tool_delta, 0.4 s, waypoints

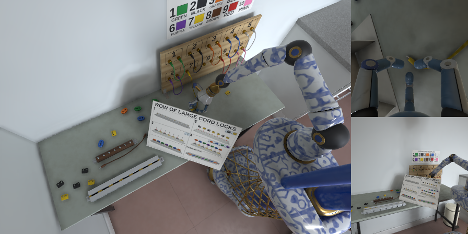R 150 985 504, -49 85 -18, 79 52 31, 25, tips 0 -21 133, 17 10 132, -18 10 132. Base. Camera 1016, 4 91 41, 100 -4 0

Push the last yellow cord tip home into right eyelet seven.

R499505524503501499501t500500499i499500500m501499499 B500500500
